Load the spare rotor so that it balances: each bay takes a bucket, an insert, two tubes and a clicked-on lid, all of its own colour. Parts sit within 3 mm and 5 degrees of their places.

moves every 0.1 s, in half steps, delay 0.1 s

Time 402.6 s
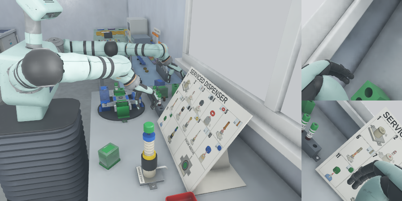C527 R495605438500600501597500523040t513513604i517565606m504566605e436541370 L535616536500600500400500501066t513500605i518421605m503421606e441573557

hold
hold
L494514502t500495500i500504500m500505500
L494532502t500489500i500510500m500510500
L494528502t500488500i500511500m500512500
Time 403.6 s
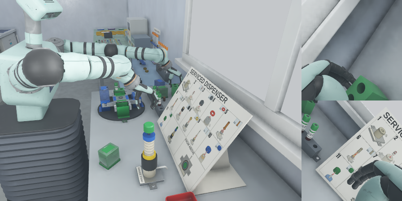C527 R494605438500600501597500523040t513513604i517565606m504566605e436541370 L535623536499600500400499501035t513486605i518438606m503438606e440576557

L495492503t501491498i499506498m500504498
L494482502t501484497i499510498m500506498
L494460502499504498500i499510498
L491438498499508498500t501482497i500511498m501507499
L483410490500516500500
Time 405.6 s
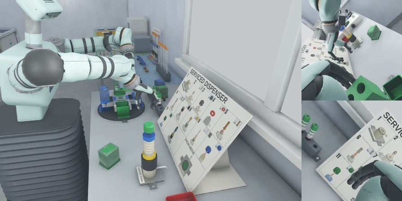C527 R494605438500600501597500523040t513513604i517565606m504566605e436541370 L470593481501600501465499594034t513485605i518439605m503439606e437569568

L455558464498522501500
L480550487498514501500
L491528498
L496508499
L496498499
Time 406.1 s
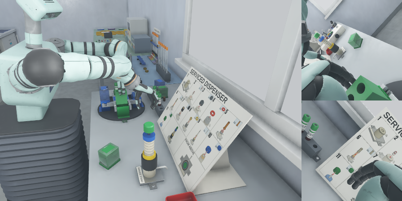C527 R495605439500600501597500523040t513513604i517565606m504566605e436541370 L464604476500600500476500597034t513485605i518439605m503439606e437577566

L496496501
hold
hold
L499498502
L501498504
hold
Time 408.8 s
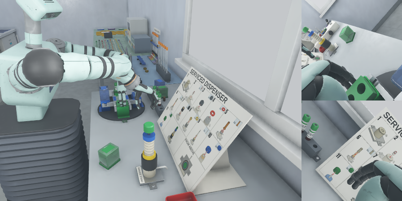C527 R495605438500600501597500523040t513513604i517565606m504566605e436541370 L465619476501600501478499598038t513488605i518437606m503437606e436586566

L502462506500492500500t500506500i500492500m500492500
L510438514500478500500t500504500i500493500
L534432535500458500500m500495500
L558438555498440501500
L572456568498428501500
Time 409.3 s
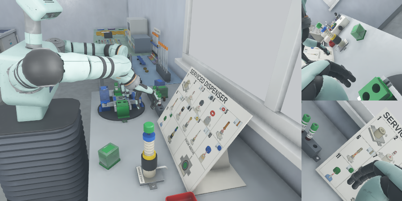C527 R494605438500600501597500523040t513513604i517565606m504566605e436541370 L471606481500600501456499590050t513492605i518430606m503430606e436575570

L575474571500426500500
L575488571500426500500t500499500
L577496571499426498500
L579500574501426498500
L578504575502432499500
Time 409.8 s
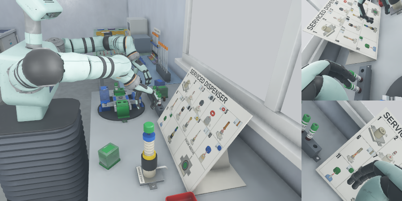C527 R494605438500600501597500523040t513513604i517565606m504566605e436541370 L492602500499600500408500540050t513492605i518429606m503429606e434566574

L558518557502450499500
L534528536501470498500
L515520517501486498500
hold
L496500501
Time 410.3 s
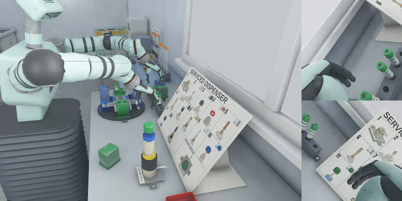C527 R495605439500600501597500523040t513513604i517565606m504566605e436541370 L504606511500600500400500508050t513492605i518429606m503429606e435567572

hold
hold
hold
hold
L498498499
hold
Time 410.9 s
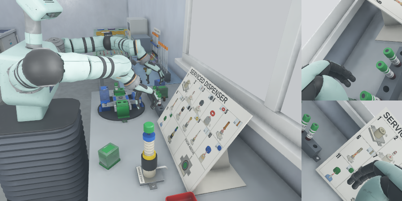C527 R495605439500600501597500523040t513513604i517565606m504566605e436541370 L504607510500600500400500508050t513492605i518429606m503429606e435567572

hold
hold
L496516501t500496500i500505500m500506500
L498532501t500491500i500511500m500512500
L499528502t500489500i500511500m500513500
L499516502t500489500i500512500m500513500
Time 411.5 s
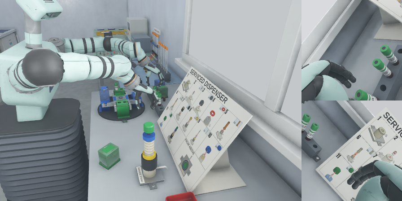C527 R494605438500600501597500523040t513513604i517565606m504566605e436541370 L504611510500600500400500508038t513487605i518436606m503437606e435570572

L496506501t500489500i500513500m500513500
L496500501t500488500i500509500m500506500
Lt500494499i500507499m500506499
Lt500496499
Lt500495498i499506498m500504498
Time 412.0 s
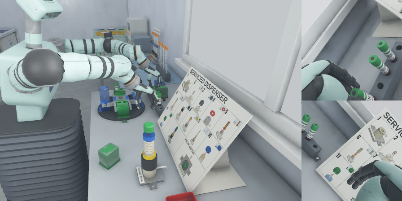C527 R494605438500600501597500523040t513513604i517565606m504566605e436541370 L504613510500600500400500508013t513475605i518449606m503450606e435571572

Lt501489496i499508497m500504498
L498492501t501485495i499510497m501505498
R499494504 L498482501
R505486526 L496462501
R514480552 L497442503m500505498
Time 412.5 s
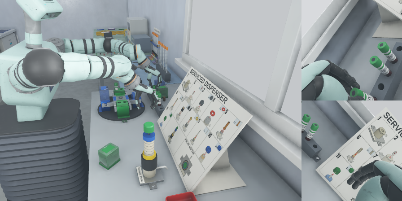C527 R495604439500600501597500523040t513513604i517565606m504566605e437540372 L504611510500600500400500508011t513474604i518450606m504451605e435569572

R524484583 L491418504498512501500
R530490606 L479400508498526501500
R533494617 L455404526500544500500
R533496619499500498500 L431422543500560500500
R531498618 L417446553500568500500
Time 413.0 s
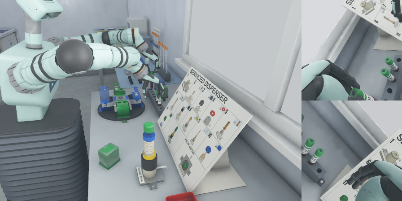C527 R503602465499600500597501523040t513513604i517565606m504566605e454539395 L498589514500600500405500533011t513474604i518450606m503451605e429560582

R528502608 L410466553501568502500
R521516579 L408480528501568502500
R514526544 L404490498501566502500
R506518515 L401496470501566502500e486524516
L402504458501564502500e497528505
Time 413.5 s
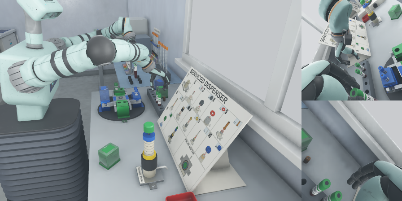C527 R510606487499600499597501523040t513513604i517565606m504566605e461542413 L473582521501600500443500582011t513474604i518450606m503451605e418564595

L422520469501550504500
L446536485499536504500
L472546495499522502500
L490546501501510502500
L498528499501504502500
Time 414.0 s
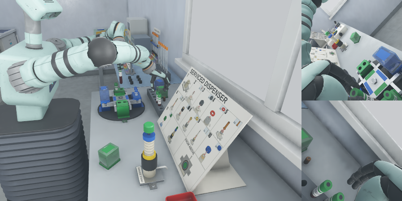C527 R510606486500600500597500523040t513513604i517565606m504566605e461543413 L458591516500600500475500597011t513474604i518450606m503451605e417572596

R498496499
hold
hold
hold
hold
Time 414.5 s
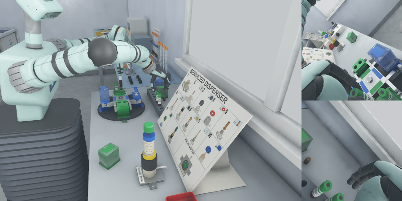C527 R510606486500600500597500523040t513513604i517565606m504566605e461542413 L458593516500600500477500597011t513474604i518450606m503451605e417573596

R499498498
R499498496
hold
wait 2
L499498498498500501500
L501502498496500501500
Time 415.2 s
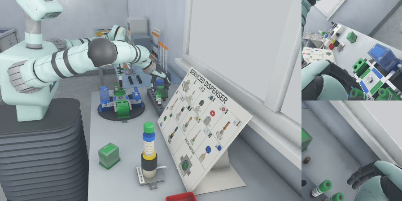C527 R510607486500600500597500523040t513513604i517565606m504566605e461542413 L458593516499600500476500597011t513474604i518450606m503451605e417573596

L499510498
L498518499
L498530499
L497540497
L498548499
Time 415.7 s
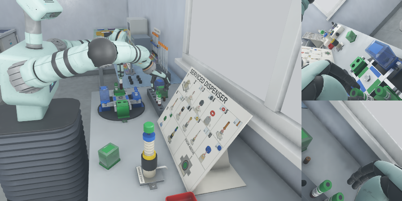C527 R510607486500600500597500523040t513513604i517565606m504566605e461543413 L458601515499600498477501597011t513474604i518450606m503451605e416578596

L498550499
L498538499
L498524499
L498510499
Lt502487496i499510496
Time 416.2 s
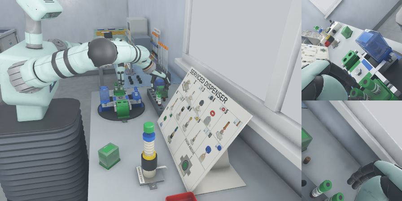C527 R510607486500600500597500523040t513513604i517565606m504566605e461542413 L459610515499600498477501597011t513474604i518450606m503451605e414584596

hold
hold
R499516498t500506500i500493499m500495500 Lt501493498i499505498m500502499
R499534496t500511500i500488499m500490500 Lt499500500i500499500m500499500
R499532496t500512500i500487500m500489501 L498496499t500501500i500499500
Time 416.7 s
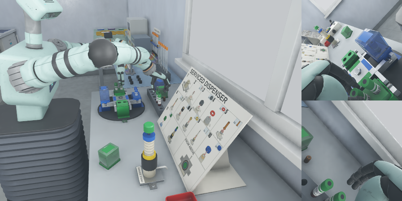C527 R510611486500600500597500523031t513517604i517560605m504562605e461545413 L458610515499600498476501597012t513475604i518450605m503451605e414584596

R498518499t500511500i500489500m500489500 L498494499t500501500i500498500m500498500
R498506499t500504500i500499500m500497500 L498490499t500502500i500498500m500498500
R498500499t500504499i500498499m500499499 L500484500t500502500i500497500m500497500
Rt501508497i500495498m500499499 L504468501t500508500i500491500m500490500
Rt501511496i500491497m500497499 L514452507499500498500t500513500i500486500m500486500
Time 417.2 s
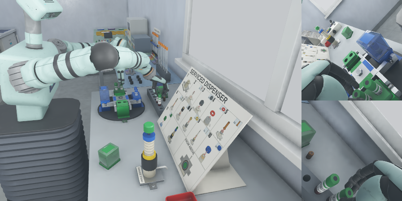C527 R510613486500600500597500523014t513527604i517553605m504553605e462546413 L459606516499600498477501597020t513478605i518445606m503446605e415582596

R498492499 L543456528501500496500t500517500i500483500m500482500
R498482499t501510497i500490497m500497499 L569470550502498493500t500518500i500482500m500482500
R498464501 L583484565502498491500t500518500i500482500m500482500
R496444501500502500500t502510497 L589494570504498491500t500512500
R489422497500516500500i499491497m500497499 L597498553506498490500t500506499
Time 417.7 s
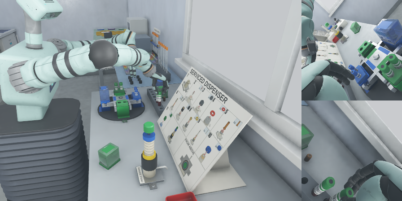C527 R510606486500600500597500523012t512527604i518551605m504552604e461542413 L478600529504600500476501597071t512503605i518419606m503420606e418578594

R480414493500532500500 L607502528505498488500
R460430490500550500500 L612510502505498488500
R441452487500562500500 L610522486505498488500
R434470484498568501500 L598544487505498488500
R434482484498572501500 L581560493503498489500
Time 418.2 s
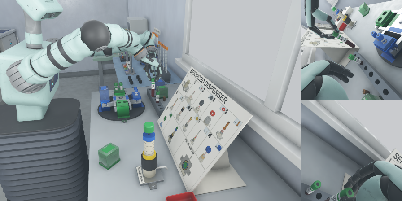C527 R499591483500600500597500475012t512527604i518551605m504551604e455528419 L508606531512599503475500597074t512504604i518417606m503418606e432579576

R434488486498572501500 L549562499504498491500
R432492487499572502500 L519554501
R432496487500572500500 L502530499
R430498485498572501500
R427500482499570502500t503511497
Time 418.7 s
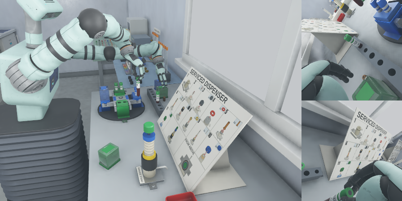C527 R481589480501600500560500420012t512527604i518551605m504551604e451522429 L515617531516599504474500597074t512504604i518417606m503418606e435583570

R429504481499564502500
R443514486498550501500
R460520490498534501500
R478514493500518500500
R491504496
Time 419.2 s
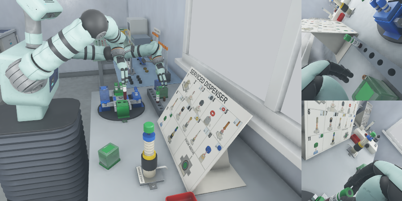C527 R468593477501600500524500403012t513527604i518551605m504551604e452524432 L515617531516599504474500597075t512504604i518417606m503418606e434584570

hold
R498498499501500502500
hold
hold
R498500501
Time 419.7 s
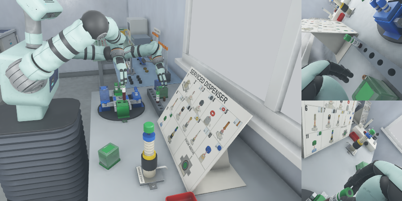C527 R468593477500600500523500403012t513527604i518551605m504551604e453525432 L515617531516599505474500597075t512504604i518417606m503418606e434583570

R499502502499500498500
R499510502
R498518501
R498530499
R498542499
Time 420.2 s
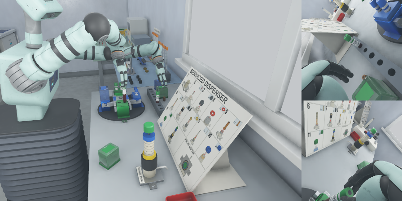C527 R468598477501600500523499403012t513527604i518551605m504551604e454528433 L515617531516599505474500597075t512504604i518417606m503418606e434583570

R498550499
R498550499
R498538499
R498524499
R498510499
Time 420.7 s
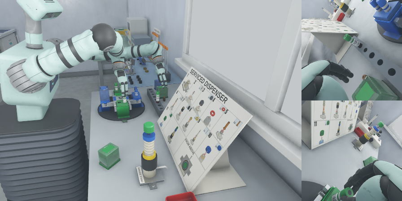C527 R468610477501600500523499403012t513527604i518551605m504551604e458535435 L515617531516599505474500597075t512504604i518417606m503418606e434583570

hold
hold
R499500498
Rt502508498i499493498 L498500499t500496501i500502500m500502500
R498498499t501503500i500498500m500499500 L498518499t500490501i500507500m500508500
Rt500499500i500501500m500501500 L498536499t500487500i500510499m500511499
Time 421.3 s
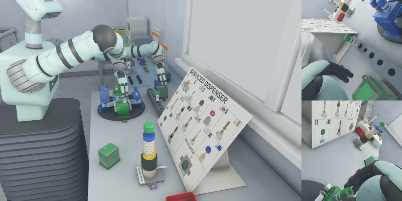C527 R468610477501600500523500403012t513527604i518552605m504551604e458536435 L515618531516599505474500597072t512503604i518418606m503418606e434585570

R498496499t500499500i500501500m500502500 L497532497t500489500i500510500m500511500
Rt500498500i500502500m500502500 L497518497t500491500i500510500m500512500
R498492499t500498500i500502500m500503500 L498506499t500489500i500512500m500512500
R499486498t500494500i500506500m500506500 Lt500497500i500502500m500501500
R504466501500492500500t500489500i500511500m500511501 Lt501486498i499507499m501503499
